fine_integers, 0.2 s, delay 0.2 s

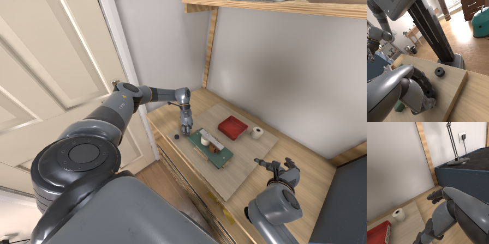R 496 -141 165, 71 39 -58, 48 -88 0, 96, tips 17 -13 122, 29 106 123, 6 107 125, -13 40 67. L 527 303 39, -1 0 -100, 69 73 -1, 24, tips 17 -27 123, 26 -69 125, 6 -66 124, -14 -43 57. Base. Camera 117 43 638, 57 37 -73, 55 -84 0
49592,-14095,16543,-25294,-6550,-12981,9600,1685,-1296,12185,2906,10599,12348,560,10704,12460,-1311,4029,6672,52748,30349,3875,-11575,-29062,70,2439,1664,-2664,12327,2553,-6908,12479,560,-6599,12443,-1356,-4295,5678,0,0,0

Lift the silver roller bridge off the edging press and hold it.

49580,-14092,16573,-25291,-6550,-12986,9600,1682,-1267,12195,2905,10594,12350,560,10697,12462,-1300,4030,6662,52734,30340,4483,-11631,-29023,214,4437,1661,-1639,12325,2656,-7738,12481,560,-7591,12443,-1354,-4178,6223,6,0,1
